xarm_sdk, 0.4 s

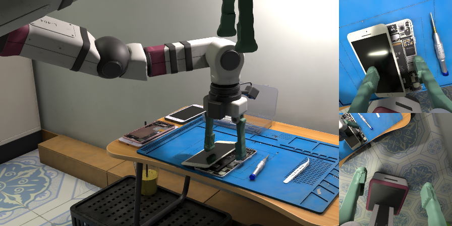R 527 38 713, 0 0 -100, 0 -100 0, 100. L 573 284 409, 1 0 -100, 71 -71 1, 66. Camera 350 -629 851, 10 93 -35, 99 -12 -3
right.set_servo_cartesian([527.0, 38.1, 712.5, 179.9, 0.2, 0.0])
right.set_gripper_position(850)
left.set_servo_cartesian([572.9, 284.3, 409.2, 179.5, -0.2, 45.2])
left.set_gripper_position(558)

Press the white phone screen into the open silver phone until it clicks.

right.set_servo_cartesian([526.9, 38.3, 712.5, 179.9, 0.1, 0.0])
left.set_servo_cartesian([552.6, 304.2, 406.0, 175.6, 0.3, 45.3])
left.set_gripper_position(736)
